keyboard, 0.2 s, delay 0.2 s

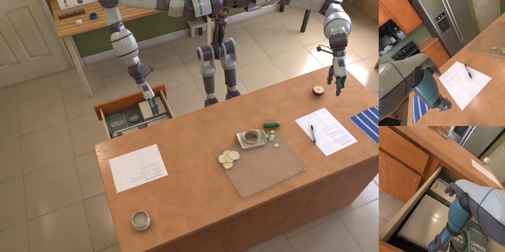R -325 1582 1397, 3 100 0, 40 -1 -92, 119, tips 21 -29 142, 30 144 144, 6 145 144. L 735 1305 1234, 1 98 -17, -12 17 98, 58, tips 21 -5 153, 21 -111 154, 8 -54 93. Base. Camera 1681, -4 79 61, 100 5 0

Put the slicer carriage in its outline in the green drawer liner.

R> d11 r19 s16 q8 x1
